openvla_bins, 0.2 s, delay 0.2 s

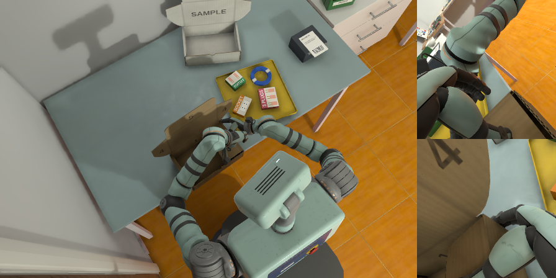R 42 -32 1522, -88 48 6, -29 -61 74, 81, tips 15 -7 102, 18 89 104, 3 90 106. L 110 22 1452, 2 35 93, -82 54 -18, 53, tips 13 -6 104, 17 -72 105, 3 -72 105. Base. Camera 2256, -2 -34 -94

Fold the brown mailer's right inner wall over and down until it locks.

128 128 128 128 128 128 255 128 128 128 128 128 128 128 128 128 128 127 128 129 128 128 169 128 128 128 128 128 128 128 128 128 128 128 128
